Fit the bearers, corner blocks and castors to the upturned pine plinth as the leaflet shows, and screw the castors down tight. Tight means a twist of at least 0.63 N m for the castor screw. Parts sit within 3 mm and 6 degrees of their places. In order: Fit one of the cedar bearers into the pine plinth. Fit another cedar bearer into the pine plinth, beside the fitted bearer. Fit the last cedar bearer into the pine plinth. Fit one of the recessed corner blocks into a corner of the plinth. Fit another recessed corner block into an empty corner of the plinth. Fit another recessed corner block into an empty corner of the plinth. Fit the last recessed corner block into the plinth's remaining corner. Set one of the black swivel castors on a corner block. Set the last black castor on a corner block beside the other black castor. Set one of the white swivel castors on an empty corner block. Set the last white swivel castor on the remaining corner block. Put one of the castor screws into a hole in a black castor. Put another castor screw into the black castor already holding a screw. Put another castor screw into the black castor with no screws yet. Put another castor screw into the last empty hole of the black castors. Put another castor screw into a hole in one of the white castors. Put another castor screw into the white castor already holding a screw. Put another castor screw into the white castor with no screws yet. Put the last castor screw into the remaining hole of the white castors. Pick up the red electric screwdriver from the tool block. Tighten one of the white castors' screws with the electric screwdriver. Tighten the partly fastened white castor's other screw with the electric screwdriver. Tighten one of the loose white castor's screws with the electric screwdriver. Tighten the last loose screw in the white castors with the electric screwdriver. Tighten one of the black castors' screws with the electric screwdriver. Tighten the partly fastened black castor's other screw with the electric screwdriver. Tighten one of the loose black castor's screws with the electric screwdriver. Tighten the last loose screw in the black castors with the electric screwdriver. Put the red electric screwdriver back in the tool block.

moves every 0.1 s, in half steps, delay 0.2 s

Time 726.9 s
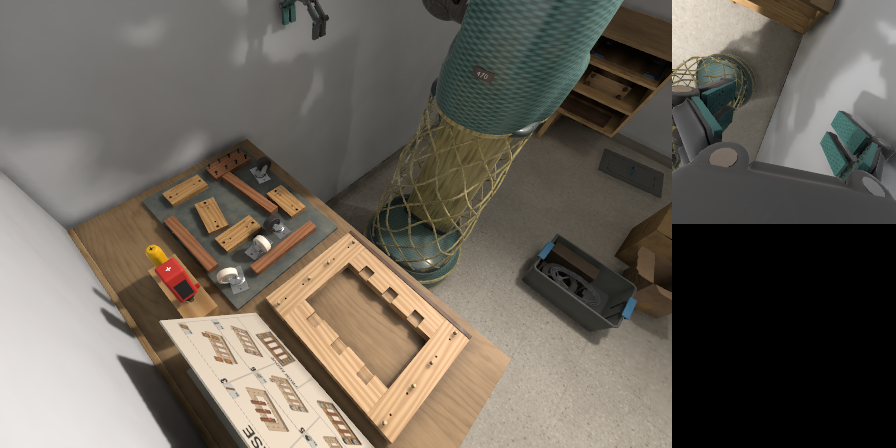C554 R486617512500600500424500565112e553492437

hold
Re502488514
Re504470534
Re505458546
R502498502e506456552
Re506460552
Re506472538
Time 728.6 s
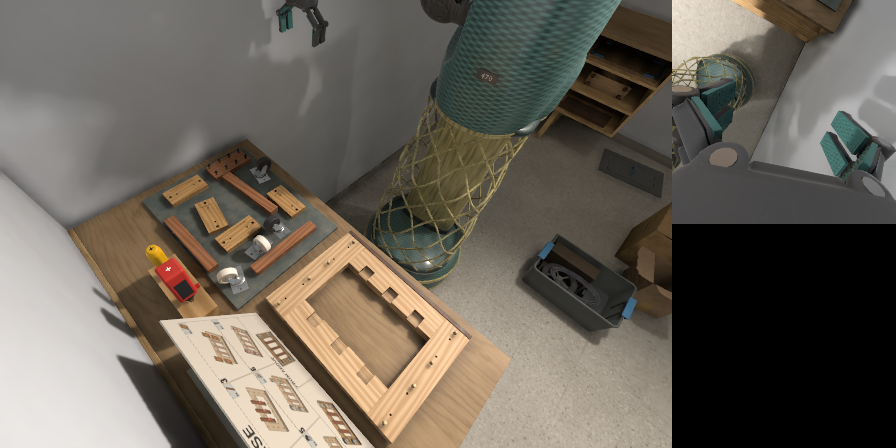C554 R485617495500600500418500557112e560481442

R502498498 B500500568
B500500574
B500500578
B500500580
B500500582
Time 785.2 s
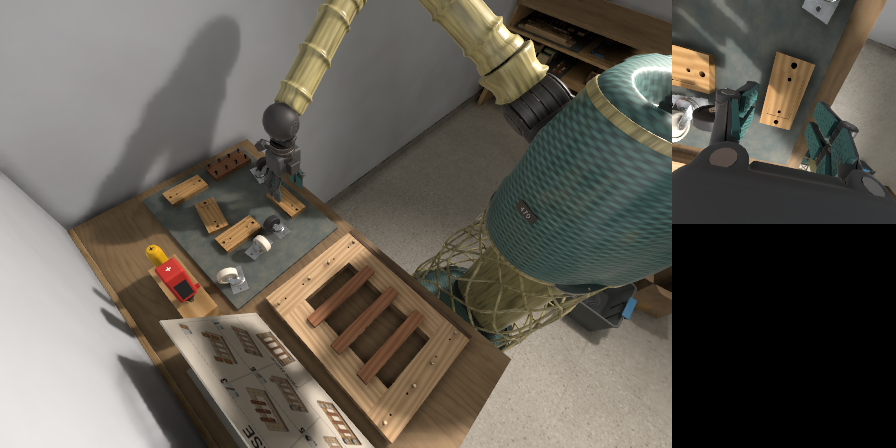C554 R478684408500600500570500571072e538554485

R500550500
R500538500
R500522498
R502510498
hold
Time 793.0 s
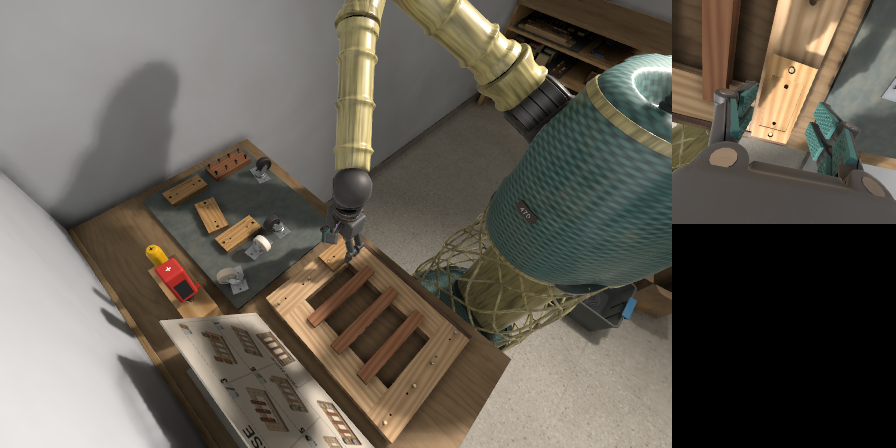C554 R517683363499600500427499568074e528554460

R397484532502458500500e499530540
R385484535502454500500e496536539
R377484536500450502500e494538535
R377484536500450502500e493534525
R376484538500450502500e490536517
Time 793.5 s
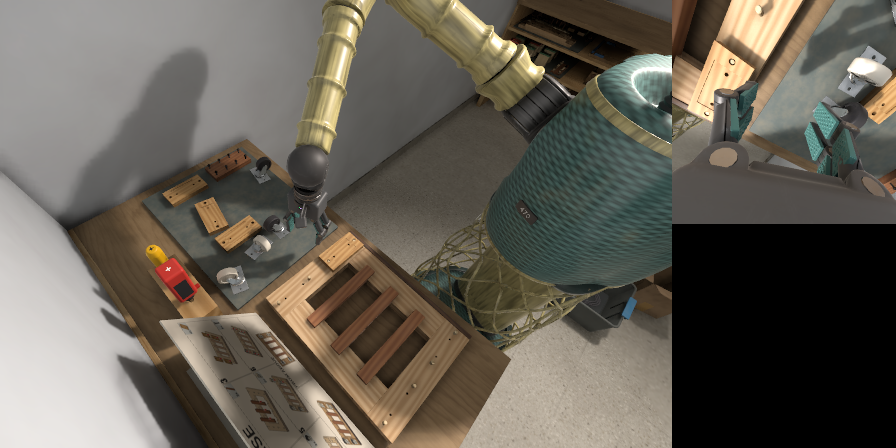C554 R490678372500600500406500535074e527562471

R378484538500448502500e489536509
R378482538500448502500e486536502
R378484538502450502500e483536492
R375482536500450502500e480534482
R381484534500452502500e479532476
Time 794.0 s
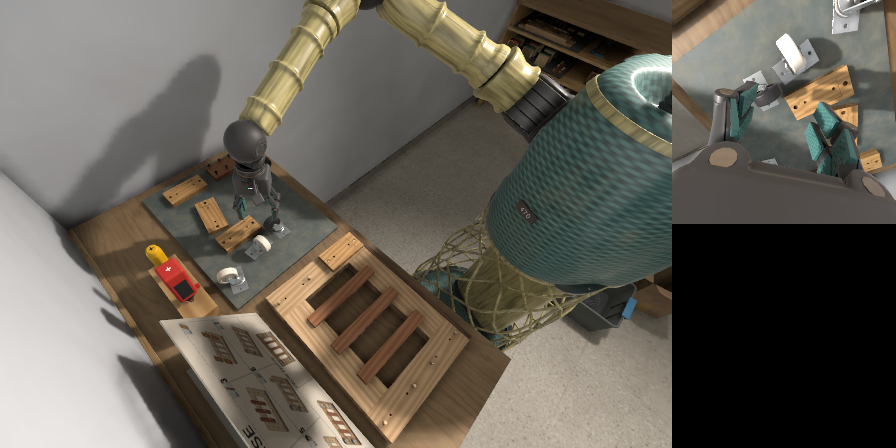C554 R453673384501600500401501484074e523572473

R393488530500456504500e479532472
R404496527500460504500e480532470
R422508523502468504500e480532470
R441518515502476502500
R467530508500486502500
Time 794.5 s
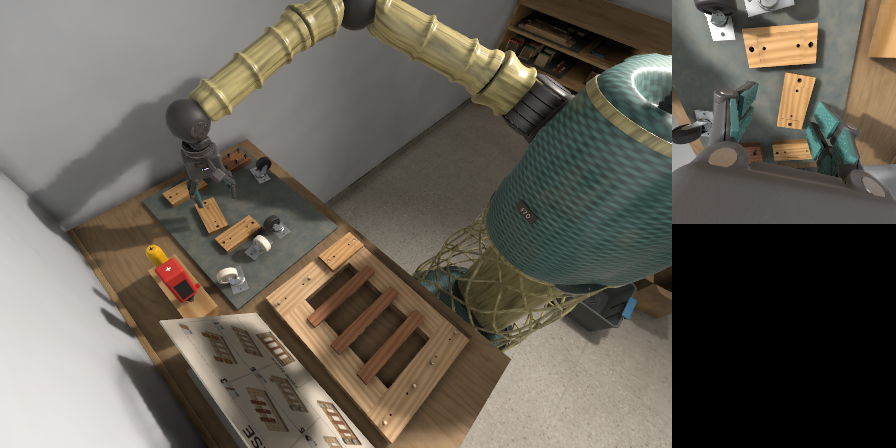C554 R428672392501600500413501450074e518581465

R484532502500492504500
R496524498
R500516496500500502500
R502512498
R502510500
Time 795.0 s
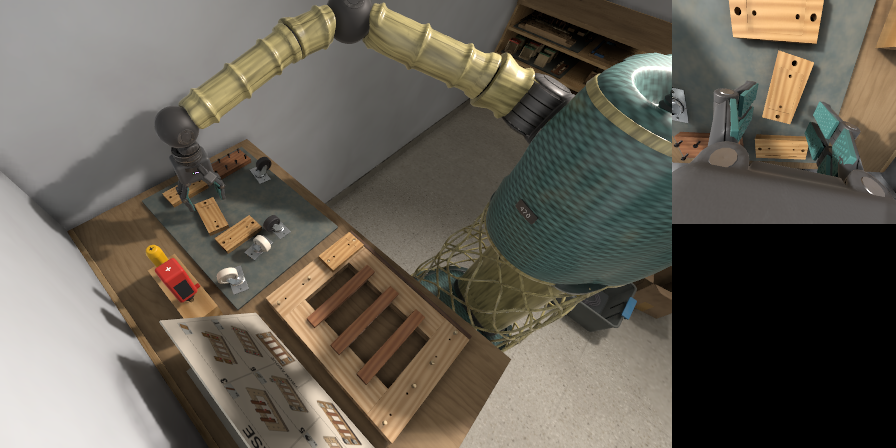C554 R424679392500600500416500445074e516586462

hold
hold
hold
R502500498
hold
hold
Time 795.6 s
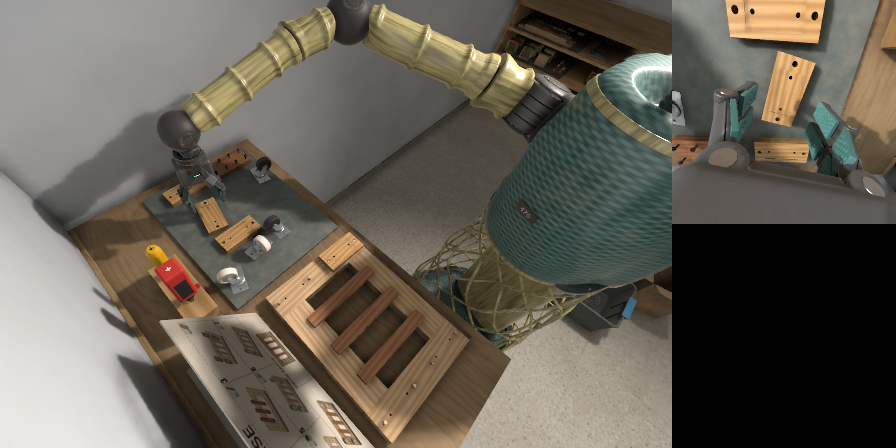C554 R424680392500600500416500446074e516586462

hold
R500498498
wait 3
R502508500
R502518498
R502536496
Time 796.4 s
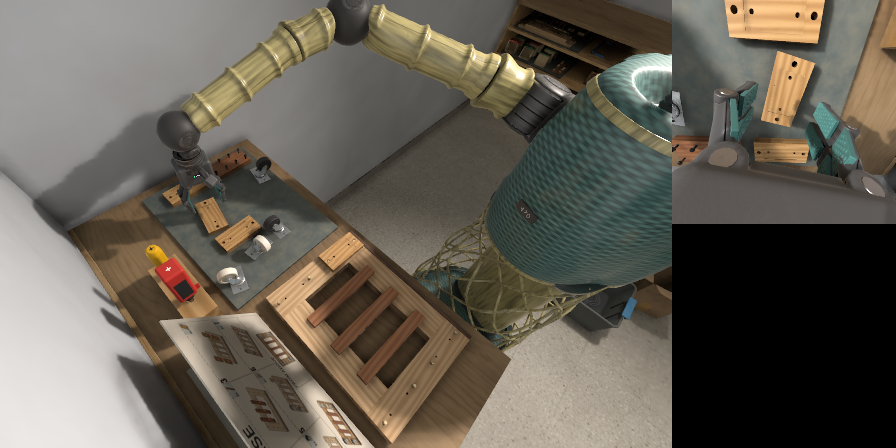C554 R424680392500600500416500446074e516587462

R499550494e493528493
R501554494e491534493
R502548496
R500534500
R502522500
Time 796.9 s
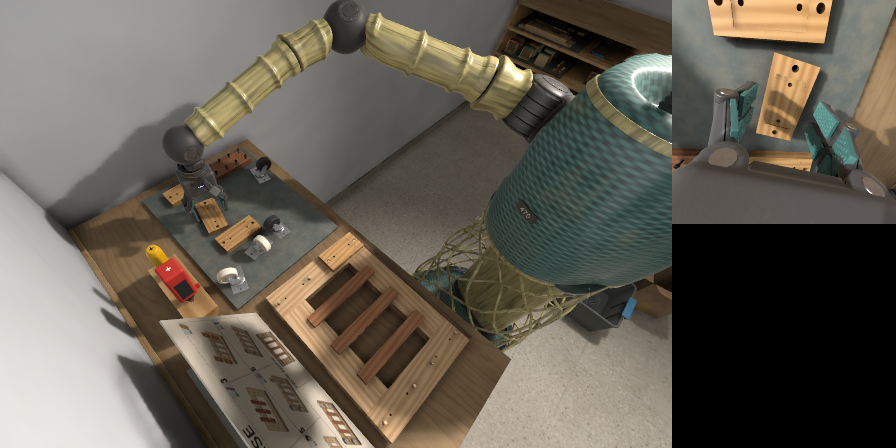C554 R424692391500600500416500446074e514593460

hold
R500500500
R500498500500500500460
R500500500500500500460
R502500498500500500460
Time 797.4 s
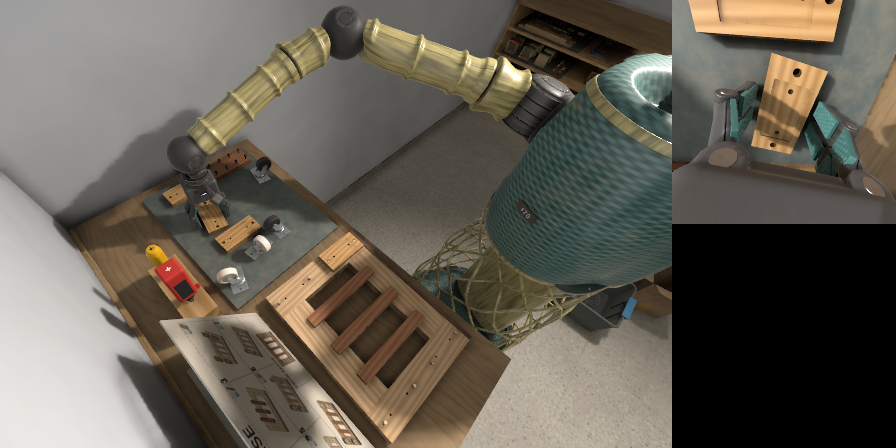C554 R424696391500600500416500446074e513594460

R502498498500500500460
R500498500500500500490
R500498500500500500490
R502500500500500500490
R502500498
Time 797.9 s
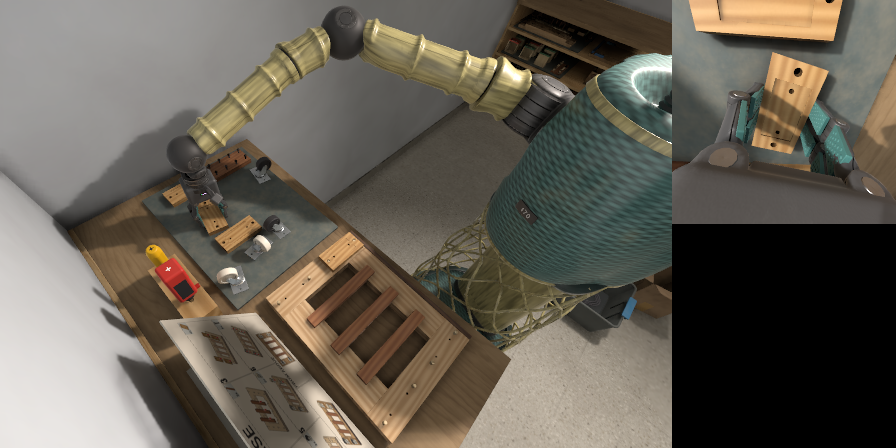C554 R424696391500600500416500446058e513595460

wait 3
R500486500
R502468498
R507442493500504500500
R515424488500508500500e512462513
R530422476500516500500e511456511
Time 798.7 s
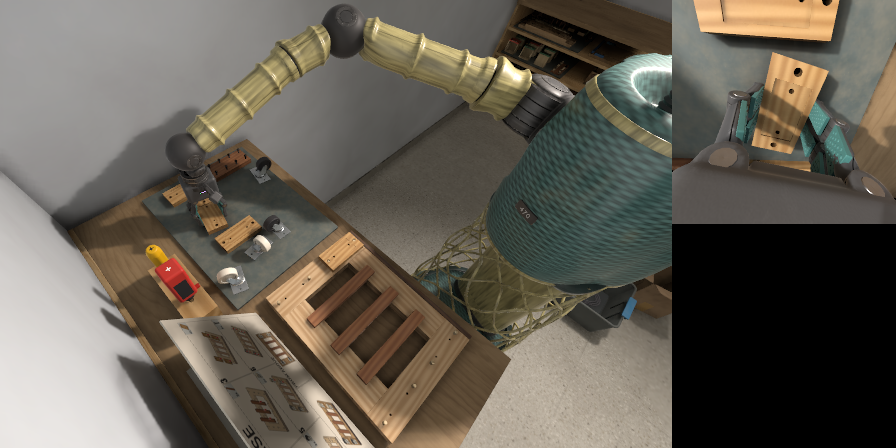C554 R424692391500600500416500446058e514591460

R544438463500524500500e511456505
R558458447500534500500e509454495
R571476433500544498500e507462487
R584490424500550498500e506462479
R593496417500556498500e505460471
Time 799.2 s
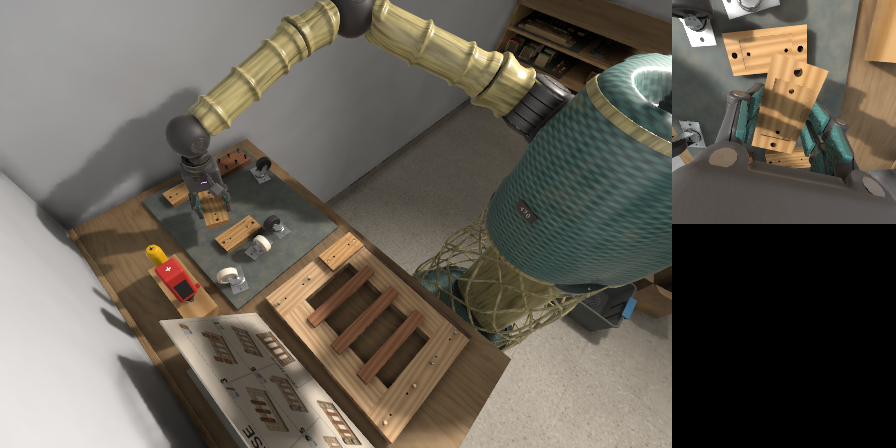C554 R435676382499600500406499466058e517579461

R598498410500558498500e506456463
R600498410500558498500e505458457
R600500410498560498500e504460451
R595498413498558500500e506458445
R590498421500554498500e508460443
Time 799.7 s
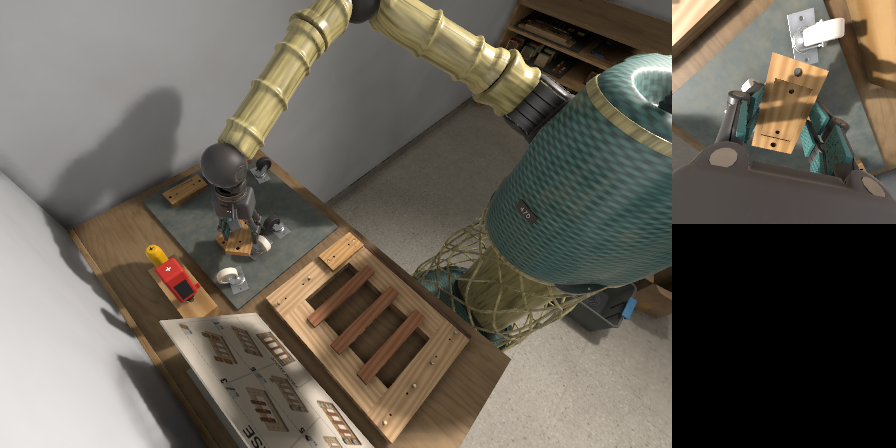C554 R461675359499600500402499519058e519567451

R582498426500550498500e508464443
R569502436498542498500
R558508447498534500500
R548516458500528500500
R539524467500522498500
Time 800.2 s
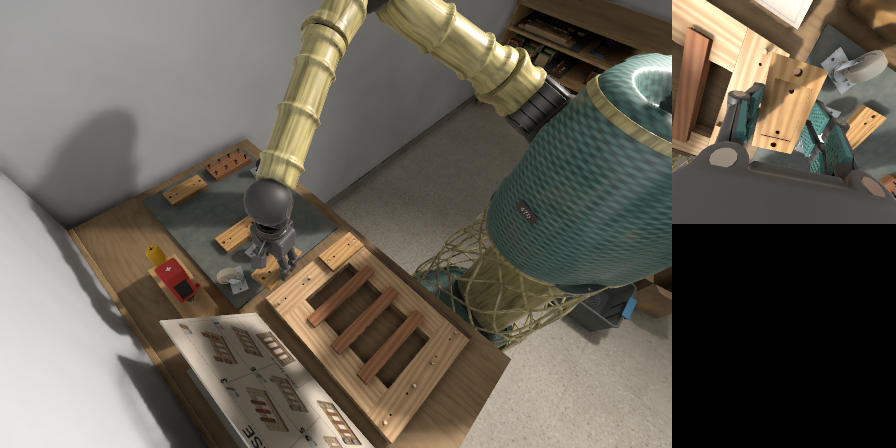C554 R484676338499600500422499562058e521558436

R524530477500516498500e495510476
R513534486498508500500
R506528495
R502518500
R500512500500500500500
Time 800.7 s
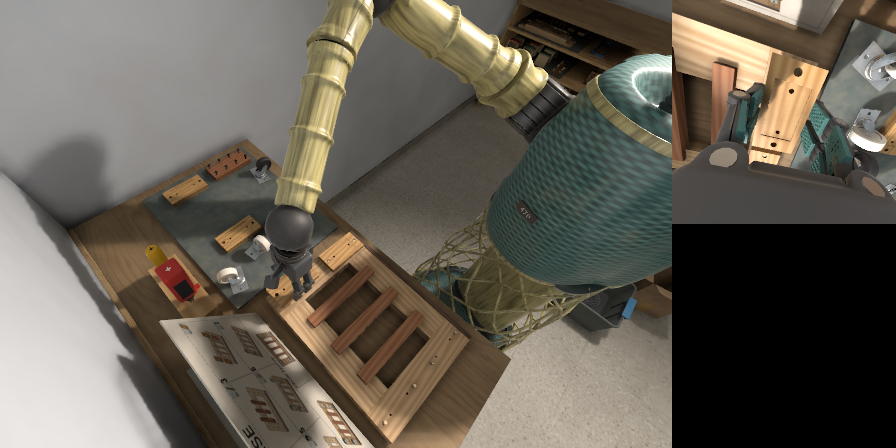C554 R490684333500600500430500572058e520559428

R500510500
R500506500
hold
hold
hold
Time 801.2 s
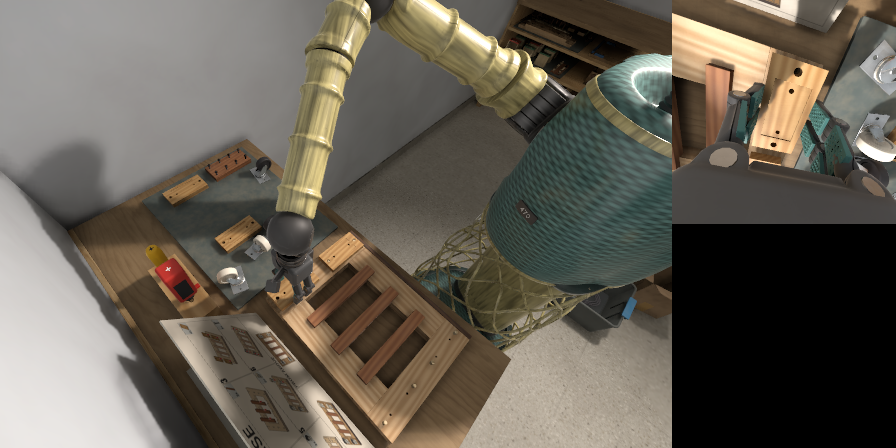C554 R490686333500600500430500572058e520560428

hold
R502502500
R502506498
R502508498
R502510500
R502510500
R502510500
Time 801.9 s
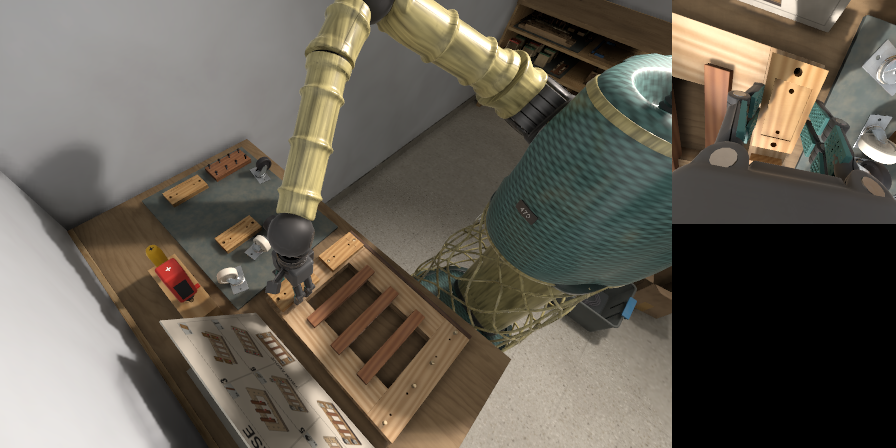C554 R490687333500600500430500572058e520561427

R500510498
R500510500
R500508500e496510500
R500508500e496508502
R500506500e498504498
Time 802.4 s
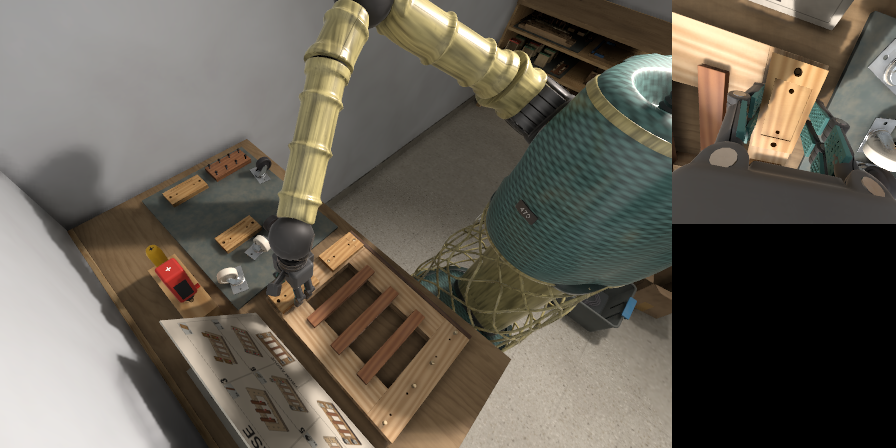C554 R490690333500600500430500572058e519562426

Re498504498
hold
hold
R500504500498502500515
hold
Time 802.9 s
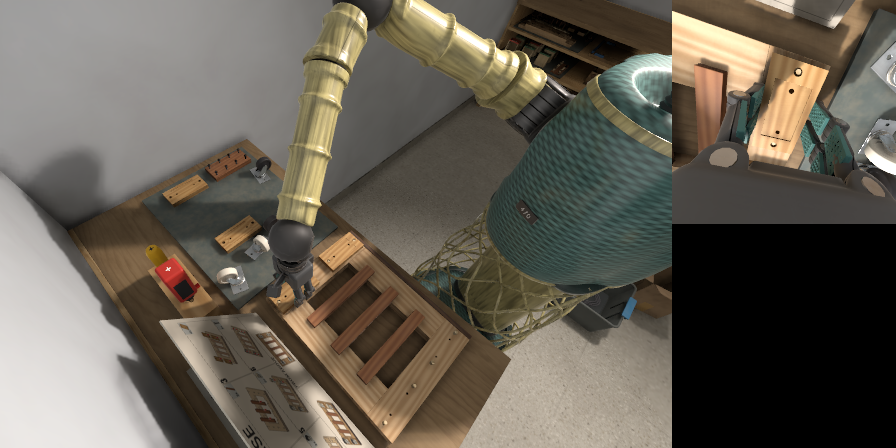C554 R490691333500600501430500572058e518563426

hold
hold
R502496500
R502484498
R500472500
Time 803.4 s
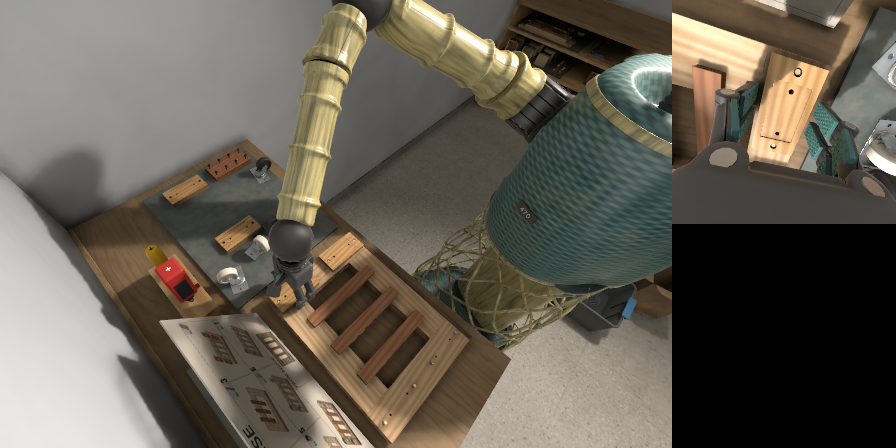C554 R490691333500600500431500572073e518563426

R493456507
R486448516e509480529
R471456529500498500500e507488540
R457472545e503498544
R442480559e502504550
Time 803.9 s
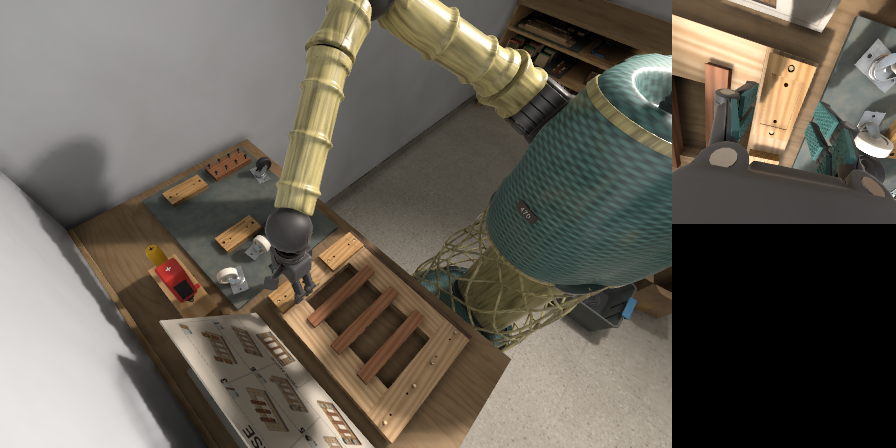C554 R488682335500600500431500572073e521558432

R432478570502498500497e501510558
R421476582e501514564
R415474586500498500500e503514562
R417476584e504514556
R424478577e503514546
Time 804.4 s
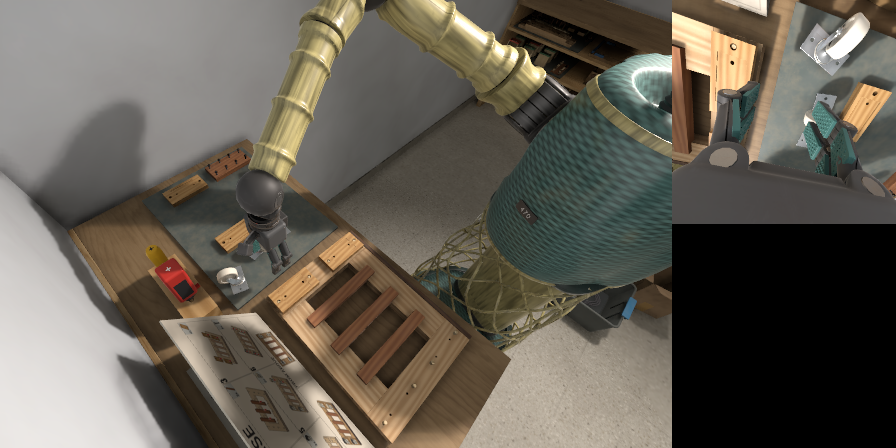C554 R470675353500600500429500571070e521561448

R437484566502498502500e502512536
R446490555e499514526
R457502543
R466514534
R478524523
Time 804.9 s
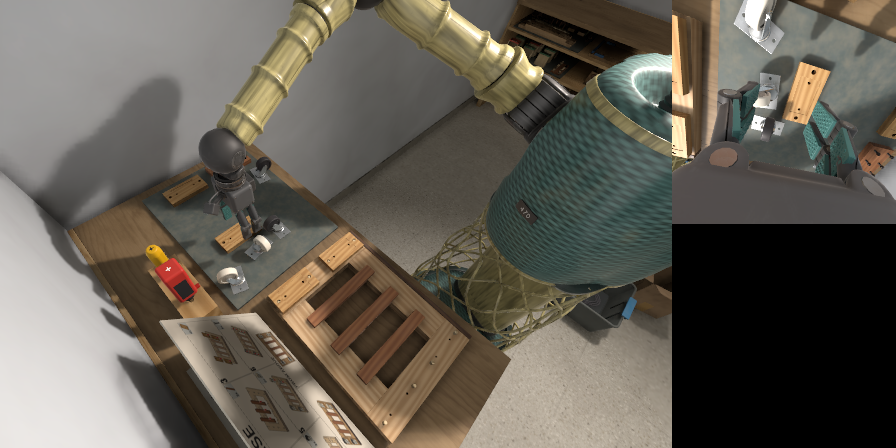C554 R452671372500600500428500570070e521565457

R487530512
R496528504500498500500
R500518500
R500512500
R502508500
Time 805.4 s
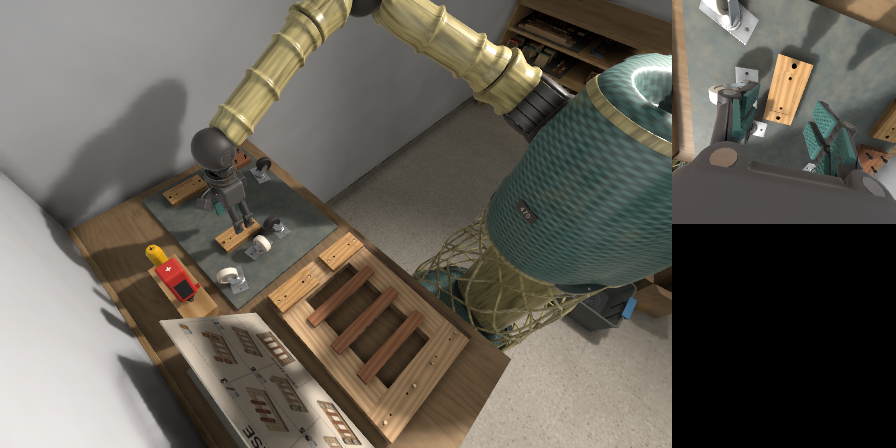C554 R447678376500600500428500569070e520569458

R502506498
hold
hold
R500500500
hold
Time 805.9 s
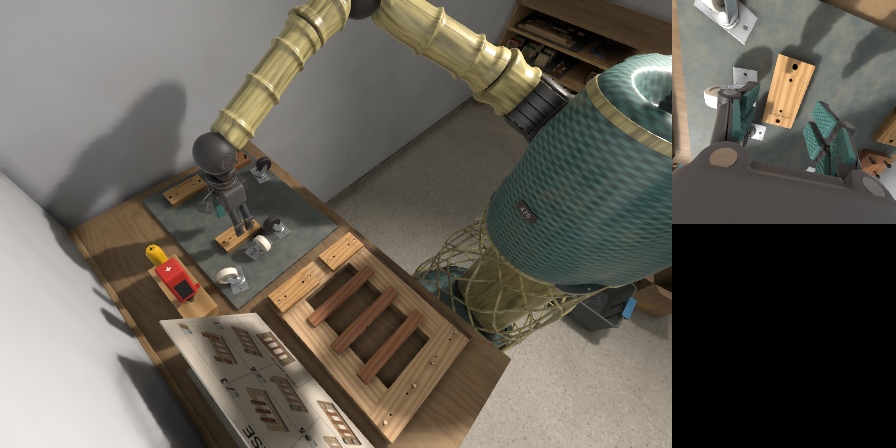C554 R447680376500600500428500569070e519569457

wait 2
R500508500
R500518500
R500538502e492522499
R498552502e490530497
R498556502e489530495
R498550500e489528493
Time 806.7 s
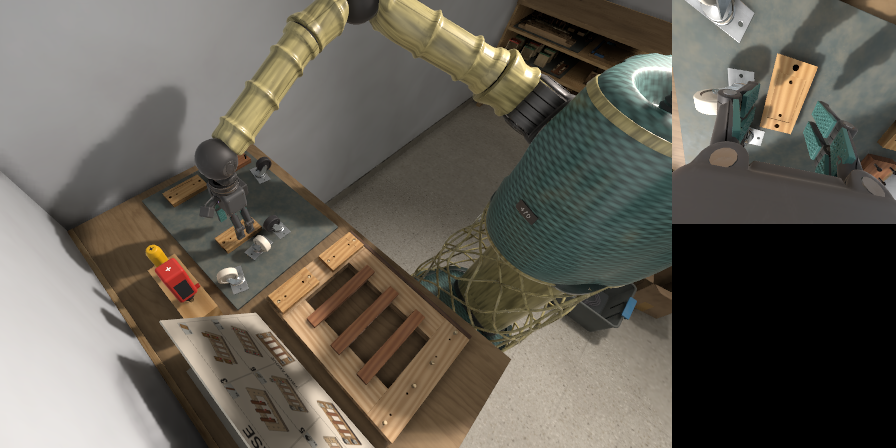C554 R447689377500600500428500569070e518574456

R500534500
R502522500
R502510500
hold
hold
